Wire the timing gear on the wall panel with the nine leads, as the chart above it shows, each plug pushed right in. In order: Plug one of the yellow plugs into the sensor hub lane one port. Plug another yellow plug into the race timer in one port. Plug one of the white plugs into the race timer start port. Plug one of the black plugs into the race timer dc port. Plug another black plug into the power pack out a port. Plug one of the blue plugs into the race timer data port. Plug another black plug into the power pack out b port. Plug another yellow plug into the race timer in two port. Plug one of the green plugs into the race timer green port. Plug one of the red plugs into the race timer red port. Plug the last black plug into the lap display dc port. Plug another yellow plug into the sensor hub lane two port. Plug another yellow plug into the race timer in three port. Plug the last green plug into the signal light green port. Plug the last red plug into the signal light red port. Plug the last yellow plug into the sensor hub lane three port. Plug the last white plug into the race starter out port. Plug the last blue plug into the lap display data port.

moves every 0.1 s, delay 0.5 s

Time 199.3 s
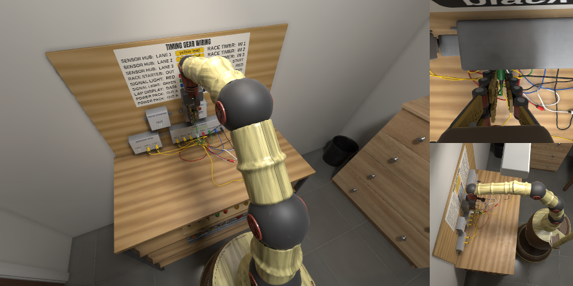C548 R474645419497600507592500539012e516553319 E478548

R498497508
R498497508
hold
R498496506503500501500
hold
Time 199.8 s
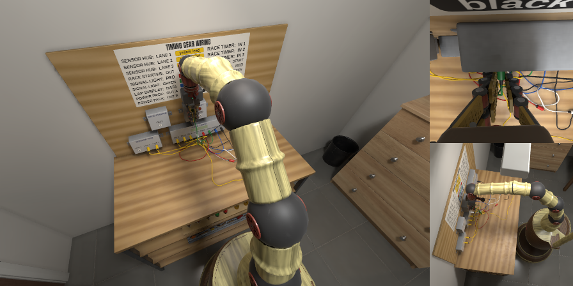C548 R473645419497600506592500539012e515553320 E478548

hold
R500498503501500501500
R500499500500500501516
hold
R501499500501500500500
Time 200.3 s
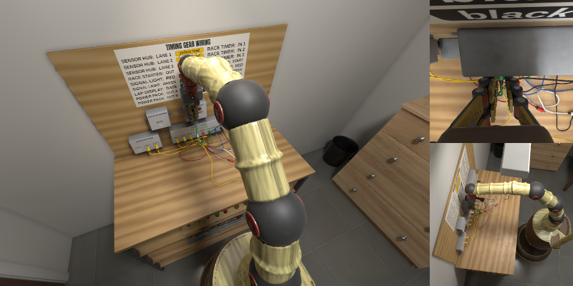C548 R473645421497600506592500540012e515554322 E478548

hold
hold
hold
hold
hold
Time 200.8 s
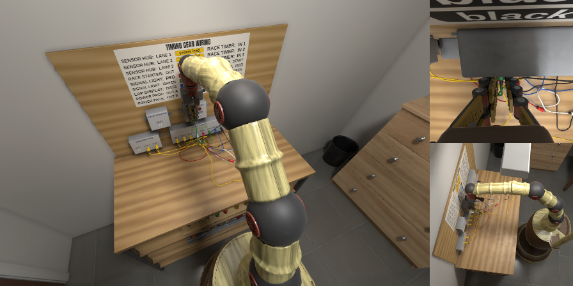C548 R473645420497600506592501540013e515554321 E478548

R501498499
hold
hold
R503494495
R506489489
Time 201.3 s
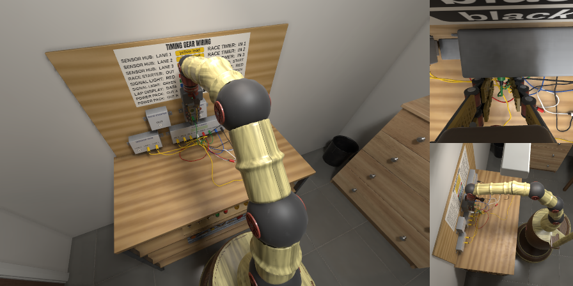C548 R473645420497600507592500540028e515553320 E478548

R510484478
R514484469500501500500
R520489460500506500500
R524495455499512500500
R527503456498521500500
R527509463498530500500
R526514471498535500500
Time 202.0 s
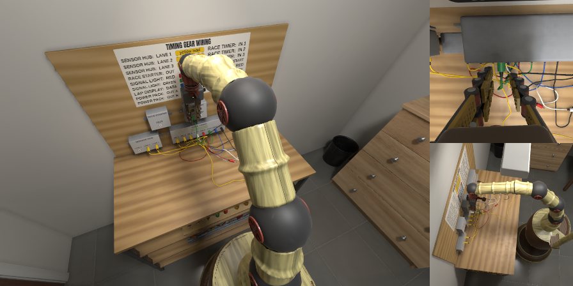C548 R475642415497600507592500540028e518550315 E478548

R525517478498537500500
R525519484498538500500
R525519487498538500500
R524519491498538501500
R523520494499538501500
